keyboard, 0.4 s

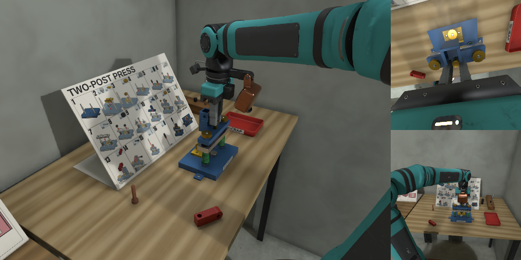R 63 381 706, -1 100 0, 49 1 87, 16. Camera 530, 1 51 86, 100 -1 0

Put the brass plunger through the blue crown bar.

> f1 z11
